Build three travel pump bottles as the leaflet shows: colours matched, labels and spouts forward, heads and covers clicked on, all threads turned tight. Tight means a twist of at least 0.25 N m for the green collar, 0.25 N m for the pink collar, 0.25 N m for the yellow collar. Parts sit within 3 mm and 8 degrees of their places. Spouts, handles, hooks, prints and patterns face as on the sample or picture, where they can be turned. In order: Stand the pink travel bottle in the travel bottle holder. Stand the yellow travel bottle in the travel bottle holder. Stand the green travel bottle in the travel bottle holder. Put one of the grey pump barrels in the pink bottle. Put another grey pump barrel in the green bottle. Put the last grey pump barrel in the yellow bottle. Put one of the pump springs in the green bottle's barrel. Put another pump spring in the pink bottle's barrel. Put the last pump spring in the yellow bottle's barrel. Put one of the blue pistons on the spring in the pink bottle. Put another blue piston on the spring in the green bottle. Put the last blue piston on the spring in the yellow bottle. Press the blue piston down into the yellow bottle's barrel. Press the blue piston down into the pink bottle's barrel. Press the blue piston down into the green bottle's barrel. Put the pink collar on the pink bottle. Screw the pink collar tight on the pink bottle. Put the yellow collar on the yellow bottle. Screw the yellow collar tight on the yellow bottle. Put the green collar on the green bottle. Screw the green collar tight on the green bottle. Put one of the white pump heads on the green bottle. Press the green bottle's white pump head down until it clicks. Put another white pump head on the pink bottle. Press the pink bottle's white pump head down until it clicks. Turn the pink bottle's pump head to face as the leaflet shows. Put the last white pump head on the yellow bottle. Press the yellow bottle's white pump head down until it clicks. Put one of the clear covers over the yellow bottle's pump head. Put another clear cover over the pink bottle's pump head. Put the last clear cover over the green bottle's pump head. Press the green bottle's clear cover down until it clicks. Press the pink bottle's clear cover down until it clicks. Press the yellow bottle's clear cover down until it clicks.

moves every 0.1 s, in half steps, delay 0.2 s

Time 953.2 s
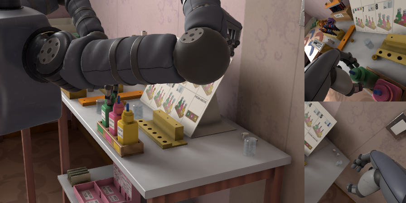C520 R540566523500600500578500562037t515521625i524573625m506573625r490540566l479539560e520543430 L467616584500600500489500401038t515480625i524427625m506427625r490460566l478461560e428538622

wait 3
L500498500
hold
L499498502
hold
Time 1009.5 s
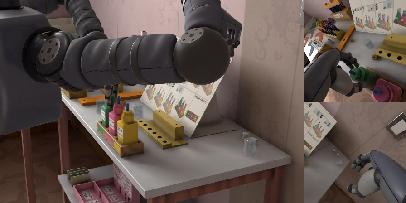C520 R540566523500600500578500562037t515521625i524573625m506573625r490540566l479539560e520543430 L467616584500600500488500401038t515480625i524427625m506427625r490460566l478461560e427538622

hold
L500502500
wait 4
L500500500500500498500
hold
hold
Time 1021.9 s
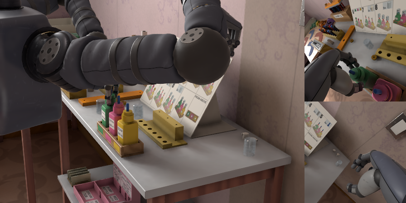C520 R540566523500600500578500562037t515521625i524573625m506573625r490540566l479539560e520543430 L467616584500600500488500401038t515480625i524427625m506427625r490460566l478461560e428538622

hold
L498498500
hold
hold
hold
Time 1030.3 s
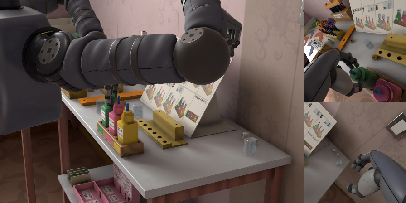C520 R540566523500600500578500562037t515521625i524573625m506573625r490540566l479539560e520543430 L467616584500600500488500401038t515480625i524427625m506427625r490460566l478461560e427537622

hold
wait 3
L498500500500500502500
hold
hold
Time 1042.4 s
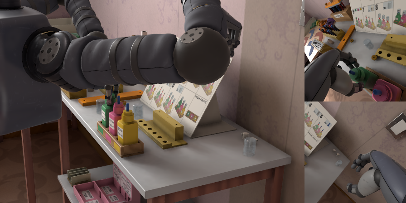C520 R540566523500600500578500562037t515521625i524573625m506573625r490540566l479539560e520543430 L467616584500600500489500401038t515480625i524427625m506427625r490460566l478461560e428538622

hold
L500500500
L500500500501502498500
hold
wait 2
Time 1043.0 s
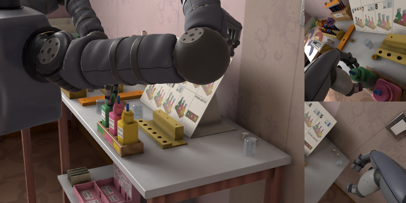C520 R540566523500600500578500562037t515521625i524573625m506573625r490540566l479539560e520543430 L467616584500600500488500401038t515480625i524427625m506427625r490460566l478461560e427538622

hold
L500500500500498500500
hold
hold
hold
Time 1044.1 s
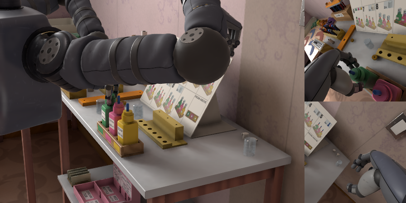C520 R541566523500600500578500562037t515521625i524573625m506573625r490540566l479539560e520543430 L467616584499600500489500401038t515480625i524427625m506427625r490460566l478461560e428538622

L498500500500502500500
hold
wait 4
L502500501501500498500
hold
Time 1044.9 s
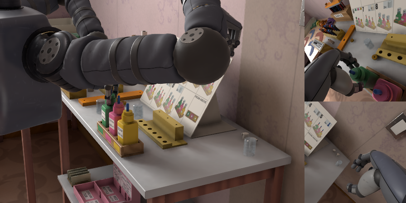C520 R540566523500600500578500562037t515521625i524573625m506573625r490540566l479539560e520543430 L467616584499600500489500401038t515480625i524427625m506427625r490460566l478461560e428538622

L500500500
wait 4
L498500499498500500500
L498498499
hold
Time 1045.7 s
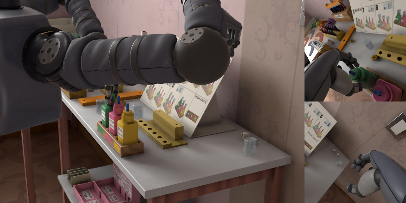C520 R540566523500600500578500562037t515521625i524573625m506573625r490540566l479539560e520543430 L467616584500600501489501401038t515480625i524427625m506427625r490460566l478461560e428538622

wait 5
L500502502
hold
hold
hold
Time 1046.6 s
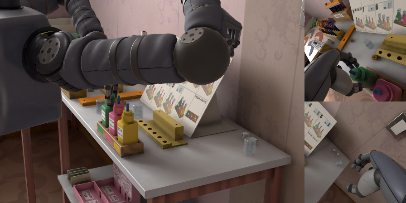C520 R540566523500600500578500562037t515521625i524573625m506573625r490540566l479539560e520543430 L467616584500600500488500401038t515480625i524427625m506427625r490460566l478461560e427538622

hold
hold
L500498498
L500498498500500502500
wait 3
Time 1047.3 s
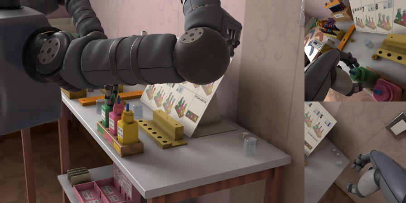C520 R540566523500600500578500562037t515521625i524573625m506573625r490540566l479539560e520543430 L467616584499600500489500401038t515480625i524427625m506427625r490460566l478461560e428538622

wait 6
L500502502500500498500
hold
hold
hold
hold
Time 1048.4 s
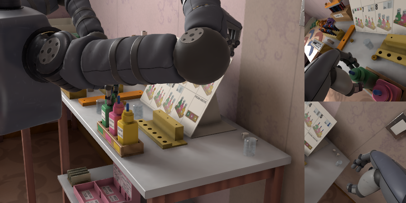C520 R540566523500600500578500562037t515521625i524573625m506573625r490540566l479539560e520543430 L467616584500600500488500401038t515480625i524427625m506427625r490460566l478461560e428538622

hold
L500498500
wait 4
L498500499
hold
hold
hold
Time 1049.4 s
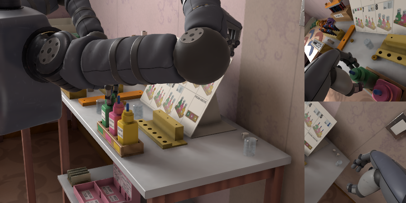C520 R540566523500600500578500562037t515521625i524573625m506573625r490540566l479539560e520543430 L467616584500600500489500401038t515480625i524427625m506427625r490460566l478461560e427538622

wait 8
L500500500499500502500
hold
L500500502500500500500
hold
L500500500
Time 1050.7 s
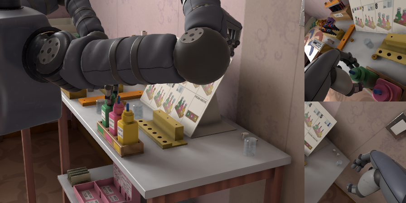C520 R540566523500600500578500562037t515521625i524573625m506573625r490540566l479539560e520543430 L467616584499600499489499401038t515480625i524427625m506427625r490460566l478461560e427538622

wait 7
L500498498501500498500
hold
L498498500
hold
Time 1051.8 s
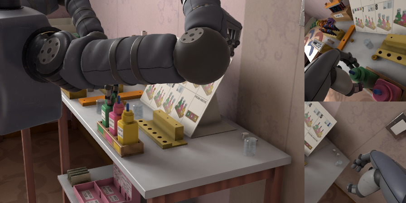C520 R540566523500600500578500562037t515521625i524573625m506573625r490540566l479539560e520543430 L467616584500600500488500401038t515480625i524427625m506427625r490460566l478461560e428538622

hold
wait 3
L500502500
hold
L500502500
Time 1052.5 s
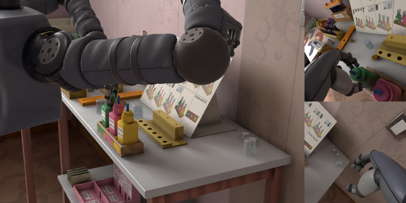C520 R540566523500600500578500562037t515521625i524573625m506573625r490540566l479539560e520543430 L467616584501600500489500401038t515480625i524427625m506427625r490460566l478461560e427538622

hold
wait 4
L500498502500500502500
hold
hold
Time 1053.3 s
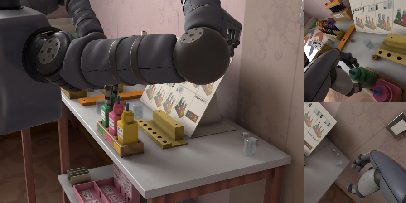C520 R540566523500600500578500562037t515521625i524573625m506573625r490540566l479539560e520543430 L467616584501600500489500401038t515480625i524427625m506427625r490460566l478461560e428538622

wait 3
L500500498
L500500498498502500500
Le498492499
L498500500
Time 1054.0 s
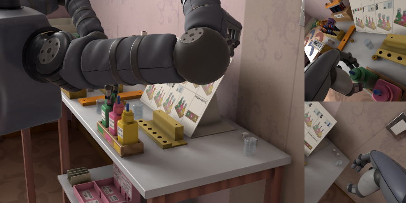C520 R540566523500600500578500562037t515521625i524573625m506573625r490540566l479539560e520543430 L467616584500600500488500401038t515480625i524427625m506427625r490460566l478461560e428538622

hold
hold
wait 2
L500500500501498498500
hold
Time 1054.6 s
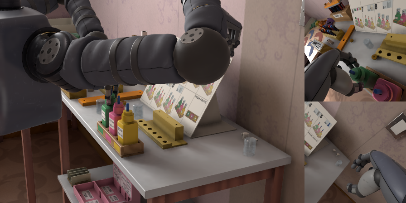C520 R540566523500600500578500562037t515521625i524573625m506573625r490540566l479539560e520543430 L467616584499600500488500401038t515480625i524427625m506427625r490460566l478461560e427537622

hold
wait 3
L502500500
hold
L500500500
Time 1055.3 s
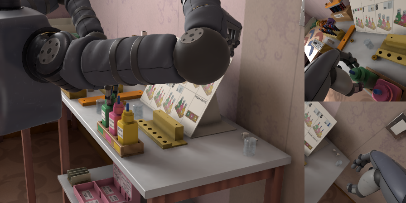C520 R540566523500600500578500562037t515521625i524573625m506573625r490540566l479539560e521543430 L467616584500600500489500401038t515480625i524427625m506427625r490460566l478461560e428537622

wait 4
L498500500499498502500
hold
hold
hold
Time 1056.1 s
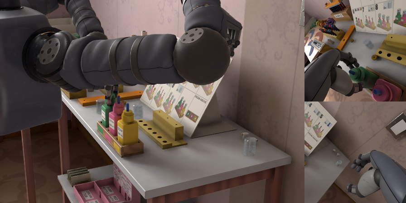C520 R540566523500600500578500562037t515521625i524573625m506573625r490540566l479539560e521543430 L467616584500600500489500401038t515480625i524427625m506427625r490460566l478461560e428537622

hold
L498500500500502500500
hold
L500498502502502500500
hold
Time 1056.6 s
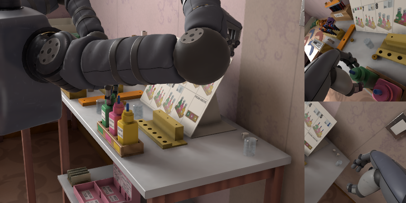C520 R540566523500600500578500562037t515521625i524573625m506573625r490540566l479539560e520543430 L467616584499600500489499401038t515480625i524427625m506427625r490460566l478461560e428537622

L500500500
hold
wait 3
L500500498500500498500
L501500498498498499500
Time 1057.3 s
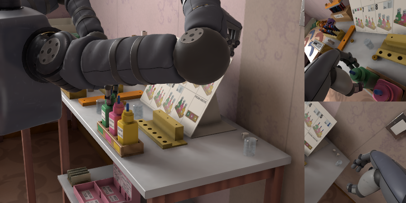C520 R540566523500600500578500562037t515521625i524573625m506573625r490540566l479539560e521543430 L467616584500600500488500401038t515480625i524427625m506427625r490460566l478461560e428537622

hold
L500500500
hold
hold
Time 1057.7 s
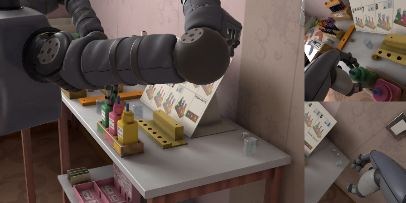C520 R540566523500600500578500562037t515521625i524573625m506573625r490540566l479539560e521543430 L467616584500600499489499401038t515480625i524427625m506427625r490460566l478461560e427537622

hold
hold
L498500500502500500500
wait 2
L500500502500502500500
hold
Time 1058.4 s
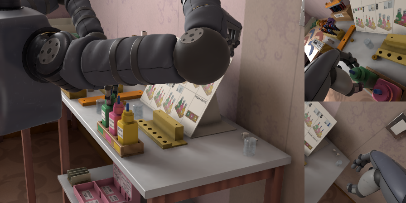C520 R540566523500600500578500562037t515521625i524573625m506573625r490540566l479539560e521543430 L467616584500600500489500401038t515480625i524427625m506427625r490460566l478461560e428537622

hold
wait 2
L500498498
L500498498500498502500
hold
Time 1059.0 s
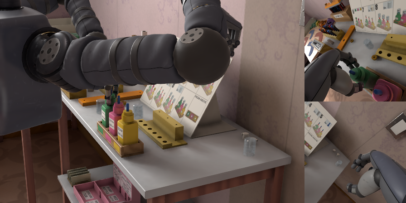C520 R540566523500600500578500562037t515521625i524573625m506573625r490540566l479539560e521543430 L467616584500600500488500401038t515480625i524427625m506427625r490460566l478461560e427537622

L500500500500500500500
hold
hold
hold
hold
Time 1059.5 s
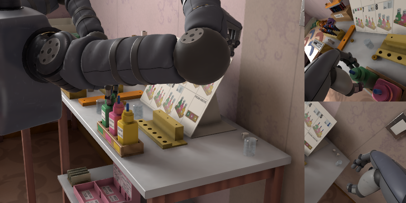C520 R540566523500600500578500562037t515521625i524573625m506573625r490540566l479539560e521543430 L467616584500600500489500401038t515480625i524427625m506427625r490460566l478461560e428537622

L500500502
hold
hold
L500500500
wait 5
L500500498
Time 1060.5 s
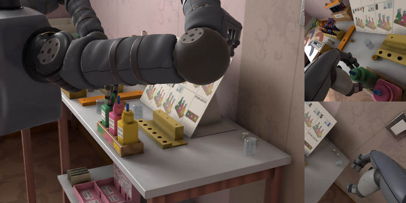C520 R540566523500600500578500562037t515521625i524573625m506573625r490540566l479539560e521543430 L467616584500600500489500401038t515480625i524427625m506427625r490460566l478461560e428537622

L500500498498500499500
hold
L500500500500500500500
hold
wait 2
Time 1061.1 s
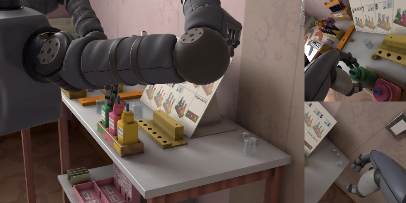C520 R540566523500600500578500562037t515521625i524573625m506573625r490540566l479539560e521543430 L467616584500600499489499401038t515480625i524427625m506427625r490460566l478461560e427537622

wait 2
L500500502
L500500502502500501500
hold
L500500500500500500500
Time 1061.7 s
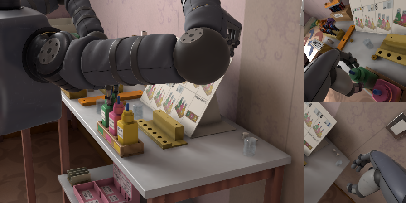C520 R540566523500600500578500562037t515521625i524573625m506573625r490540566l479539560e521543430 L467616584500600500489500401038t515480625i524427625m506427625r490460566l478461560e428537622

hold
hold
hold
hold
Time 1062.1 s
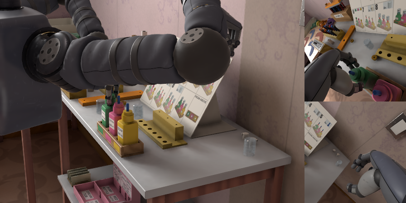C520 R540566523500600500578500562037t515521625i524573625m506573625r490540566l479539560e521543430 L467616584500600500489500401038t515480625i524427625m506427625r490460566l478461560e428537622

L498498499
L498498499500500498500
hold
hold
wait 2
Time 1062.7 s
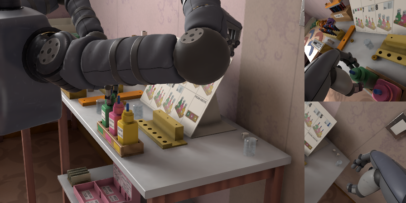C520 R540566523500600500578500562037t515521625i524573625m506573625r490540566l479539560e521543430 L467616584501600500489500401038t515480625i524427625m506427625r490460566l478461560e428537622

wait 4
L500502500
L500502502499500502500
hold
hold
hold
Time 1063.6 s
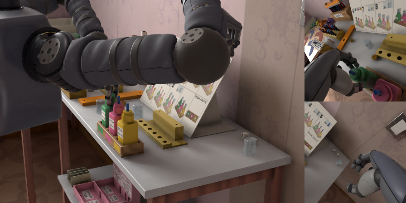C520 R540566523500600500578500562037t515521625i524573625m506573625r490540566l479539560e521543430 L467616584500600500489499401038t515480625i524427625m506427625r490460566l478461560e427538622

hold
hold
L498500499
L498498499502500500500
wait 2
L500500500
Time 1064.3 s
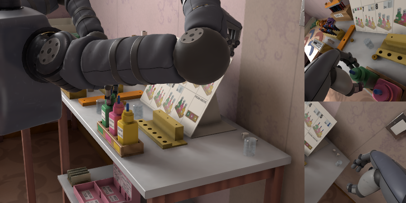C520 R540566523500600500578500562037t515521625i524573625m506573625r490540566l479539560e521543430 L467616584500600500489500401038t515480625i524427625m506427625r490460566l478461560e428538622

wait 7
L500500500
L500500500500500498500
hold
L500502502
hold
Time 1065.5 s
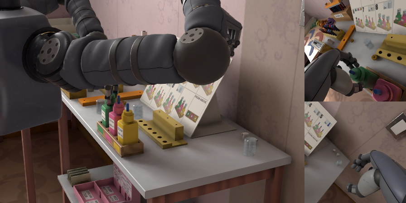C520 R540566523500600500578500562037t515521625i524573625m506573625r490540566l479539560e521543430 L467616584500600500489500401038t515480625i524427625m506427625r490460566l478461560e428537622

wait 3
L500498500
hold
L500498498498500500500
L500498498
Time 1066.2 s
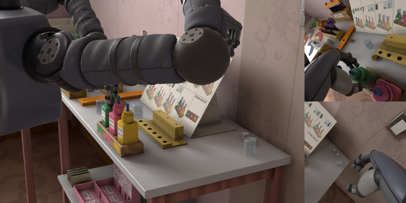C520 R540566523500600500578500562037t515521625i524573625m506573625r490540566l479539560e521543430 L467616584501600500489500401038t515480625i524427625m506427625r490460566l478461560e427538622

hold
hold
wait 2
L500500500502500501500
hold
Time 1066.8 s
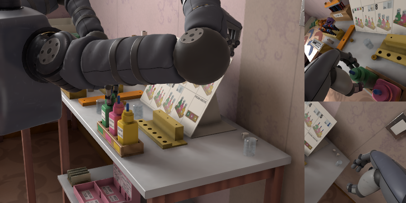C520 R540566523500600500578500562037t515521625i524573625m506573625r490540566l479539560e521543430 L467616584500600499489499401038t515480625i524427625m506427625r490460566l478461560e427538622

hold
hold
hold
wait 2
L499502502
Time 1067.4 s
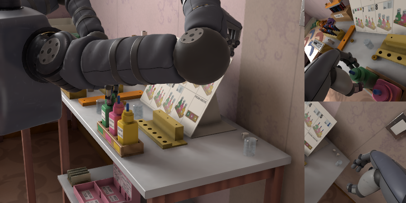C520 R540566523500600500578500562037t515521625i524573625m506573625r490540566l479539560e521543430 L467616584500600500489500401038t515480625i524427625m506427625r490460566l478461560e428537622

L499502502500502500500
hold
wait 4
L500498498500498498500
hold
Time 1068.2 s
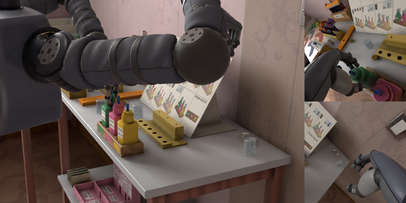C520 R540566523500600500578500562037t515521625i524573625m506573625r490540566l479539560e521543430 L467616584500600500488500401038t515480625i524427625m506427625r490460566l478461560e427538622

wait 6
L498502500500500502500
hold
L500500500
hold
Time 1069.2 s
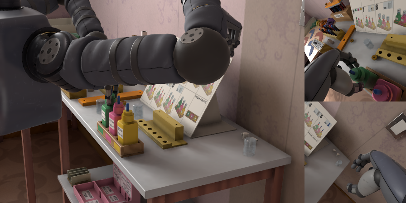C520 R540566523500600500578500562037t515521625i524573625m506573625r490540566l479539560e521543430 L467616584500600500489500401038t515480625i524427625m506427625r490460566l478461560e428538622

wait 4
L500498500500502498500
hold
hold
hold
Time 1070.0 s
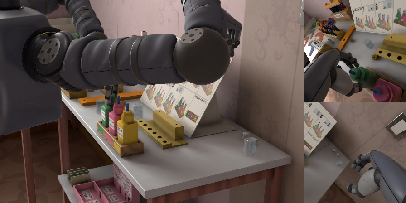C520 R540566523500600500578500562037t515521625i524573625m506573625r490540566l479539560e521543430 L467616584500600500488500401038t515480625i524427625m506427625r490460566l478461560e428538622

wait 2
L500500500498498500500
hold
L500502502500498500500
hold
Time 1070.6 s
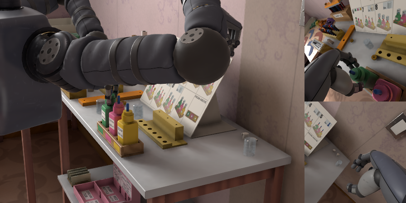C520 R540566523500600500578500562037t515521625i524573625m506573625r490540566l479539560e521543430 L467616584500600499489499401038t515480625i524427625m506427625r490460566l478461560e427538622

L500500500
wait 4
L500500498
L500498498500502502500
hold
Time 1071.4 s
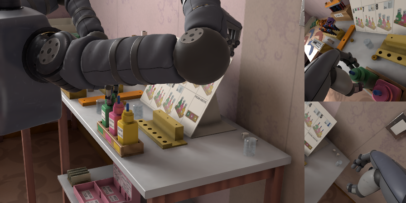C520 R540566523500600500578500562037t515521625i524573625m506573625r490540566l479539560e521543430 L467616584500600500489500401038t515480625i524427625m506427625r490460566l478461560e427538622

hold
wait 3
L498502500502500500500
hold
L498502500
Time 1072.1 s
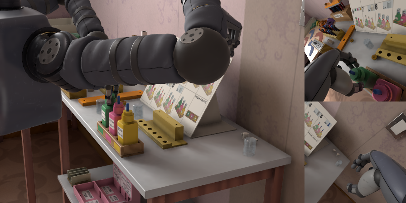C520 R540566523500600500578500562037t515521625i524573625m506573625r490540566l479539560e521543430 L467616584499600500488500401038t515480625i524427625m506427625r490460566l478461560e428538622

hold
hold
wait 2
L500498500500500498500
hold
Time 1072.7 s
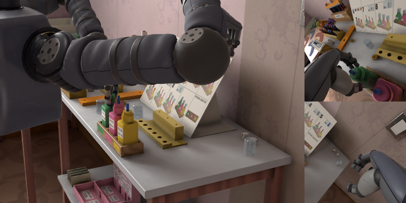C520 R540566523500600500578500562037t515521625i524573625m506573625r490540566l479539560e521543430 L467616584500600501488501401038t515480625i524427625m506427625r490460566l478461560e428538622

hold
L500500500498498500500
hold
L500500500500500500500
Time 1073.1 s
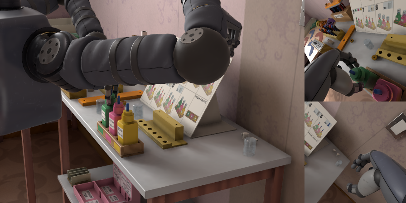C520 R540566523500600500578500562037t515521625i524573625m506573625r490540566l479539560e521543430 L467616584500600500488500401038t515480625i524427625m506427625r490460566l478461560e428538622

hold
hold
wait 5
L502500501
hold
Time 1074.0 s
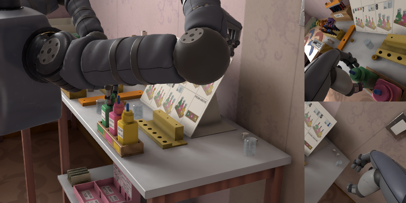C520 R540566523500600500578500562037t515521625i524573625m506573625r490540566l479539560e521543430 L467616584500600500489500401038t515480625i524427625m506427625r490460566l478461560e428538622

L500500500
hold
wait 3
L500500500500502500500
hold
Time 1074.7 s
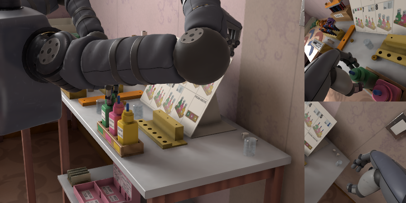C520 R540566523500600500578500562037t515521625i524573625m506573625r490540566l479539560e521543430 L467616584500600500489500401038t515480625i524427625m506427625r490460566l478461560e428538622

L498498500
hold
hold
hold
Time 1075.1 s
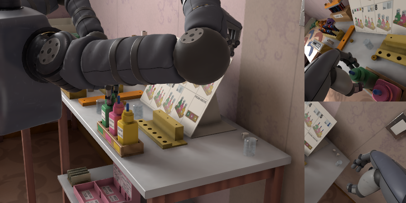C520 R540566523500600500578500562037t515521625i524573625m506573625r490540566l479539560e521543430 L467616584500600500488500401038t515480625i524427625m506427625r490460566l478461560e427538622

hold
hold
L500502500500500502500
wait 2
L500500498500498500500
hold
